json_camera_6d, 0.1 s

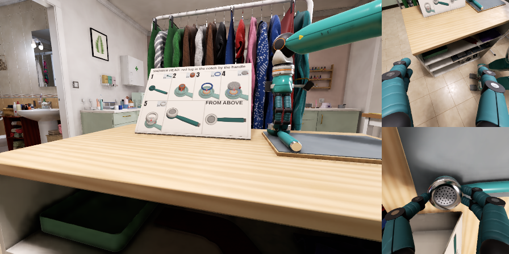R 283 -12 540, 0 99 16, -30 15 -94, 60, tips 0 -39 145, 12 38 146, -12 37 146. L -421 -112 45, 46 56 69, 75 16 -64, 126, tips 0 75 145, 12 -74 147, -12 -74 147. Base. Head -45 9. Camera 984, 0 -99 -16
{"right": {"position": [0.283, -0.012, 0.540], "rotation": [0.954, 0.050, -0.294, -0.299, 0.155, -0.942], "gripper": 0.060, "thumb": [0.000, -0.039, 0.145], "index": [0.012, 0.038, 0.146], "middle": [-0.012, 0.037, 0.146]}, "left": {"position": [-0.421, -0.112, 0.045], "rotation": [0.467, -0.814, 0.345, 0.755, 0.164, -0.635], "gripper": 0.126, "thumb": [0.000, 0.075, 0.145], "index": [0.012, -0.074, 0.147], "middle": [-0.012, -0.074, 0.147]}, "base": [0.000, 0.000, 0.000], "head": [-0.785, 0.156]}

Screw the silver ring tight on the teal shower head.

{"right": {"position": [0.282, -0.007, 0.540], "rotation": [0.721, 0.126, -0.681, -0.693, 0.125, -0.710], "gripper": 0.045, "thumb": [0.000, -0.007, 0.136], "index": [0.012, 0.013, 0.141], "middle": [-0.012, 0.012, 0.141]}, "left": {"position": [-0.421, -0.112, 0.045], "rotation": [0.467, -0.814, 0.345, 0.755, 0.164, -0.635], "gripper": 0.126, "thumb": [0.000, 0.075, 0.145], "index": [0.012, -0.074, 0.147], "middle": [-0.012, -0.074, 0.147]}, "base": [0.000, 0.000, 0.000], "head": [-0.785, 0.156]}
